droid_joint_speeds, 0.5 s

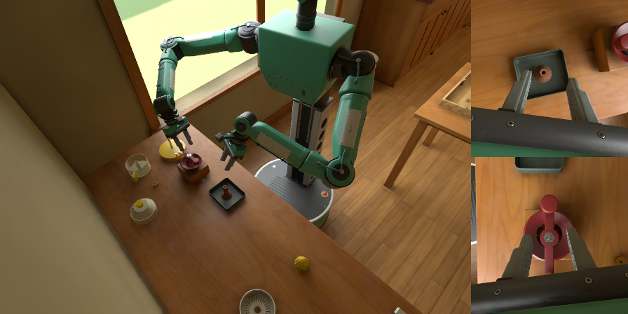R joints 72 62 -84 105 97 -63 126, 564 -271 199, 6 42 -91, 100 2 7, 44. L joints 59 20 -70 112 -137 89 49, 554 -35 230, 41 -24 -88, -50 -86 0, 46. Torso joints 782. Base. Camera 1056 524 1126, -47 -46 -76, -63 77 -8

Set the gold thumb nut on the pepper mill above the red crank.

[0.01, -0.11, 0.05, -0.25, 0.06, -0.16, -0.75, 0.60, 0.00, 0.00, 0.00, 0.00, 0.00, 0.00, 0.00, 0.58, 0.000, 0.000, 0.000, 0.000]
